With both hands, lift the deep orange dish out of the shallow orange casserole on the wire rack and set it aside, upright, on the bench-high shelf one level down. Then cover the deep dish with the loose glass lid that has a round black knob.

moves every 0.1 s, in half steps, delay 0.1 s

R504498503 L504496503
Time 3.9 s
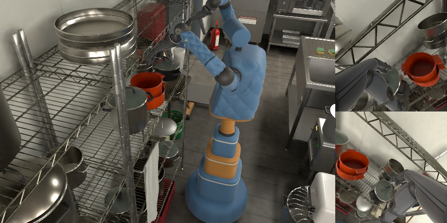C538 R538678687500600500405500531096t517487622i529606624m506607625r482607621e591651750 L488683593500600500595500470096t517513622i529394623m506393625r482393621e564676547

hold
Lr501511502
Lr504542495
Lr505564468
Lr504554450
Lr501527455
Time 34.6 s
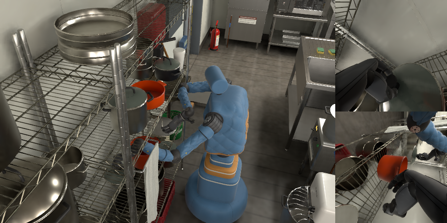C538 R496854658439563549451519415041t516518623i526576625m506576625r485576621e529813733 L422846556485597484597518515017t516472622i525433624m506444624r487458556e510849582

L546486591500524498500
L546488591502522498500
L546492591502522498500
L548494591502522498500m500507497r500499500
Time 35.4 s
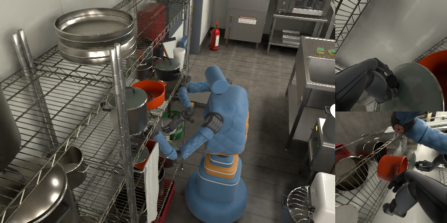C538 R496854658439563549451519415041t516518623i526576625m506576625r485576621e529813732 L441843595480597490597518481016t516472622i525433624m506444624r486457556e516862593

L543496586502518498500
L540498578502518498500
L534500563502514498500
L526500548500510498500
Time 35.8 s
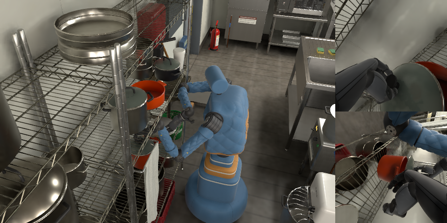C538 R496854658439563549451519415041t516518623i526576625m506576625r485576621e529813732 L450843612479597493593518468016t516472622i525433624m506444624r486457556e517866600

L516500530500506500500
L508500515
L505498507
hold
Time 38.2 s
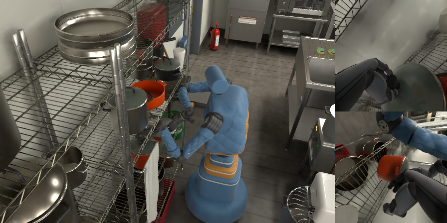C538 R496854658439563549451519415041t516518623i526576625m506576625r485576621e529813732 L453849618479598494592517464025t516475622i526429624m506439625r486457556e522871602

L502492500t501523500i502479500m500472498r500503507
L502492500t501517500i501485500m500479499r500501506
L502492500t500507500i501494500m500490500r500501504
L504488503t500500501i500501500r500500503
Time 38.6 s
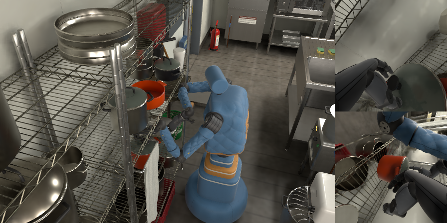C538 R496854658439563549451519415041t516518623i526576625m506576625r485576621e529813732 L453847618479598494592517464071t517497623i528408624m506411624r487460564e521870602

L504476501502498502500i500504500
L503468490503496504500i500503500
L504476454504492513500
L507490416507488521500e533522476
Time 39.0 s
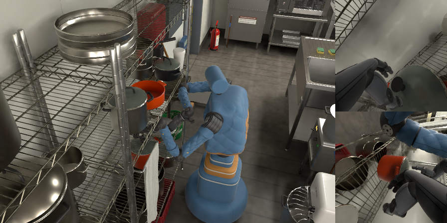C538 R496854658439563549451519415041t516518623i526576625m506576625r485576621e529813732 L453843616476597495592521467069t517496624i527411625m506410624r487460566e519868602

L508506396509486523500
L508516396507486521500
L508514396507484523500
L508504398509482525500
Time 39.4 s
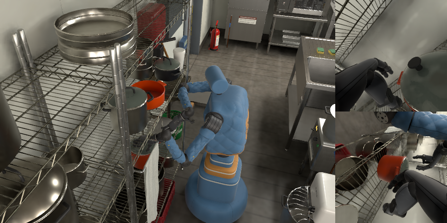C538 R496854658439563549451519415041t516518623i526576625m506576625r485576621e529813732 L453845593461592498590538478069t517496624i527411625m506410624r487460566e528874596

L508492412509484525500e530516500
L507484430509486523500e515508506
L506484456506488515500
L503488476503492508500
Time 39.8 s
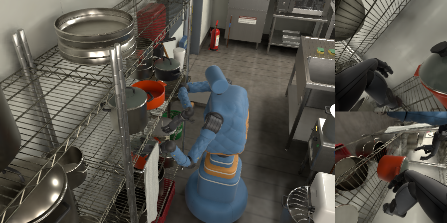C538 R496854658439563549451519415041t516518623i526576625m506576625r485576621e529813732 L454843575445584499583554491069t517496624i527411625m506410624r487460566e536878595

L503492490
hold
L502496500500500502500
L502496502
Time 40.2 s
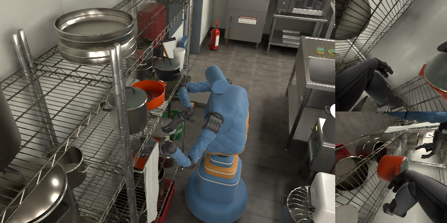C538 R496854658439563549451519415041t516518623i526576625m506576625r485576621e529813732 L454843573443582498582556494069t517496624i527411625m506410624r487460566e536878595

hold
hold
hold
hold
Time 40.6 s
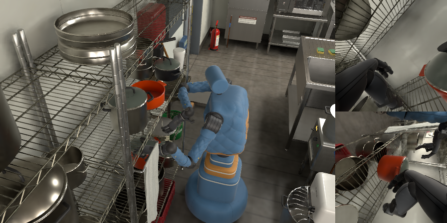C538 R496854658439563549451519415041t516518623i526576625m506576625r485576621e529813732 L454843573443582498582557494069t517496624i527411625m506410624r487460566e537878596

L502496502
hold
hold
hold
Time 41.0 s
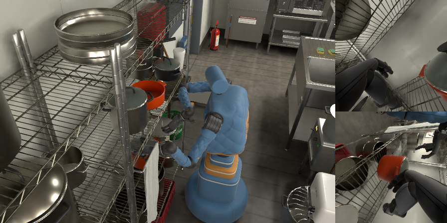C538 R496854658439563549451519415041t516518623i526576625m506576625r485576621e529813732 L454843574443582499582557494069t517496624i527411625m506410624r487460566e536878596

done
